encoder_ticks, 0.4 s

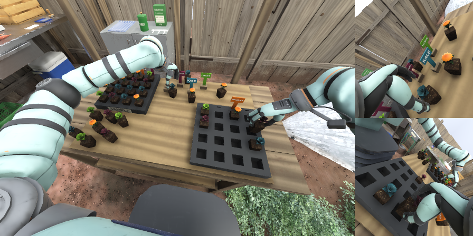R joints 41 62 -15 113 134 -105 -8, 426 -224 99, 0 0 -100, 1 100 0, 29, tips 13 18 104, 18 60 105, 3 60 105. L joints 77 51 -54 94 83 -82 61, 609 128 104, 0 0 -100, -94 35 0, 64, tips 13 -1 105, 18 -77 106, 4 -77 105. Torso joints 214. Base. Head 10 46. Camera 155 13 466, 56 12 -82, 17 -98 -3
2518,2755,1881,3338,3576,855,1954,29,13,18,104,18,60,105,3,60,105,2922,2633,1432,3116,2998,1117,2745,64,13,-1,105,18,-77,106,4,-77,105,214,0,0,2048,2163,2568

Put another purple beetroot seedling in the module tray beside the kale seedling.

2515,2752,1877,3334,3574,855,1948,14,13,28,102,18,54,103,3,57,104,2922,2633,1432,3117,2998,1117,2746,64,13,-1,104,18,-78,105,4,-78,105,215,0,0,2048,2162,2567
